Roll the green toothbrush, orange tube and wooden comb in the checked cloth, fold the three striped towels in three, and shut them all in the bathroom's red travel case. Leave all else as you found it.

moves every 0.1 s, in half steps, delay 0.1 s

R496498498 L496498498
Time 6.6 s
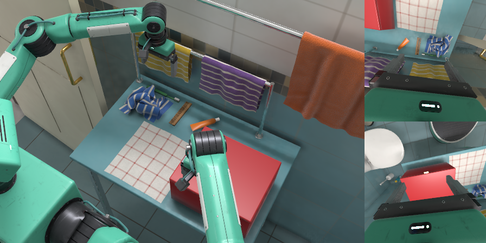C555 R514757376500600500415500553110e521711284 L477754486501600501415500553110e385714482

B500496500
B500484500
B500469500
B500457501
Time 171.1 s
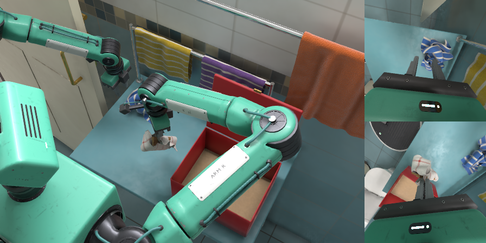C555 R479770428500600500465500594003e551688375 L440793495505600508553490584036e354698479

R496550498500492500500
R496556498500494500500
R496554498500494500500
R496550498e493524515
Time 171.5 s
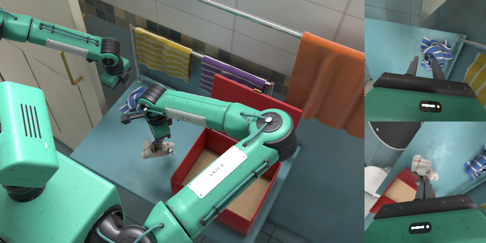C555 R478781429500600500459500591003e550694378 L440793495505600508553490584036e354698479

R499542497502496501500
R499532497
R499520497
hold
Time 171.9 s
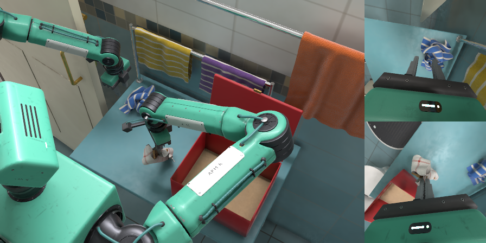C555 R478790429500600500457500590003e549699380 L440793495505600508553490584036e354698479

hold
R501498498501500498500
hold
hold
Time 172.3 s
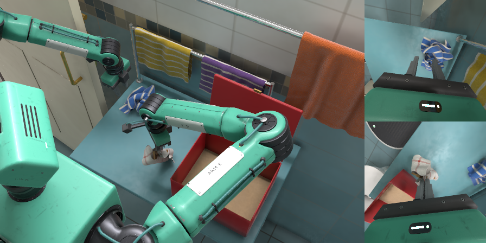C555 R478791429501600500457500590003e549700380 L440793495505600508553490584036e354698479

hold
hold
R509492504 L504496495500492500500
R521488512499500502500 L510494492498484499500
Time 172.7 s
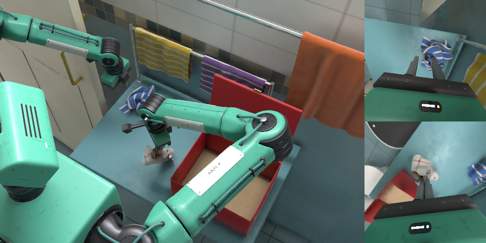C555 R478791429501600500457500590003e549700380 L440793495505600508552490585036e354698479

R534488517 L517494488496478500500
R538488522 L519494487496472500500
R535490520 L520494485496470500500
R524492515 L521494483496470500500
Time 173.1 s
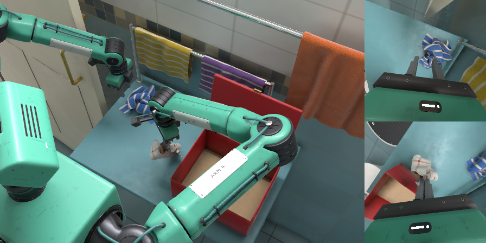C555 R485788434500600500457500590003e551699378 L444792493504600506535493593036e357698479

R514496508 L523496484497470501500
R505500502 L523496484497470501500e534500502
R503508499501500498500 L524498485497470501500e532498501
R502514496503500499500 L524500485497470501500e537500501
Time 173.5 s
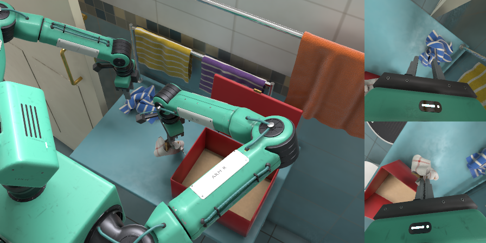C555 R488788436500600500457500590003e552700377 L449792489502600504513496599036e363698479

R500520496503500497500 L525502483496470500500
R500522496503500497500 L526500481496468500497
R497524497503500497500 L528502482497468503500
R497526497505500498500 L528502482497470503500
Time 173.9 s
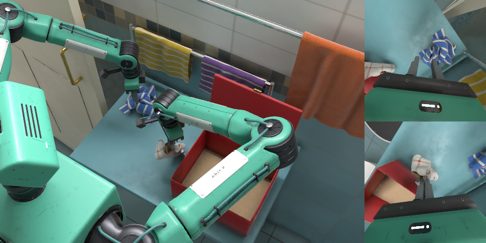C555 R488793435502600502457499590003e552702377 L455792486501600501489499599033e369698480

R496526494506500496500 L529504480497470503500
R493526490508500497500 L527504479497470503500
R487526485509500495500 L527504479497470503500e541504497
R483530479511500494500e487510514 L527504479496468505500
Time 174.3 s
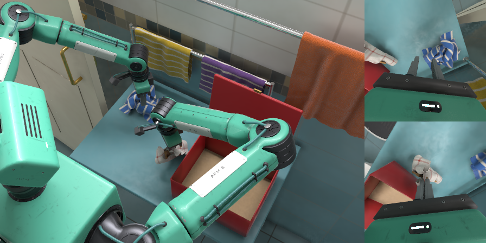C555 R487799434504600507457496590003e552705378 L461794482499600498467501594033e376699479

R480530476512500492500e486510516 L530506478496468505500
R478530475512500492500 L530508476496470505500
R477532474512500492500 L530508476495472506500
R477532472513500491500 L530510476493472506500
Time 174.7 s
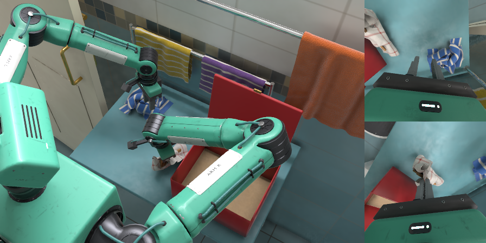C555 R483806429510598516457490590003e549707381 L467795478496600494446503584033e385700478

R480530476513500491500 L531512475493474506500
R479532478512500492500 L532512473495476506497
R481530478514500493500 L532514468495478506500e551514488
R482530477512500492500 L532516468495478506500
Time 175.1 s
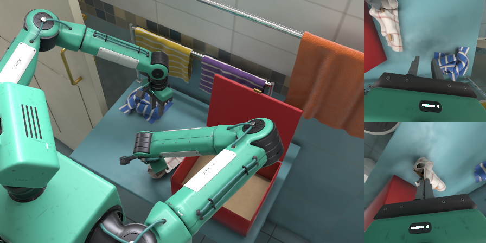C555 R478814425516596525456484589003e546713385 L474798473492599488430504572030e393704477

R483528479512500492500 L529516469497480507500
R484524482510500493500 L525514474498484505500
R487518485506500496500 L520510480497490503500
R492512490506500496500 L513506486497494503500
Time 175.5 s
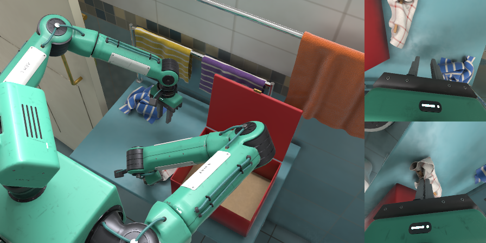C555 R475819421520592533455479587003e542721388 L481802467490598484421502562030e402707474

L504502491499496502500
L501500494
hold
hold
